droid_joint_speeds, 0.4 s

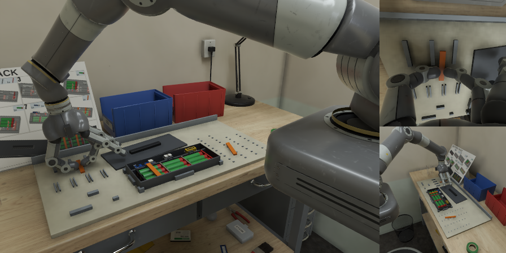R joints -46 66 -29 66 4 70 98, 652 308 19, -3 -15 -99, -16 -98 15, 4, tips 0 -17 158, 30 120 161, 0 11 160, -30 119 161. Torso joints 835. Base. Camera -79 515 436, 71 -59 -39, -64 -77 1

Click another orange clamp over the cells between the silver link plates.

[-0.02, -0.09, -0.02, 0.08, -0.02, 0.02, -0.02, 1.00, 0.000, 0.000, 0.000, 0.000, -0.024, 0.016, 0.000, -0.003, 0.001, 0.000, -0.023, 0.016, 0.000, 0.000, 0.000, 0.000]
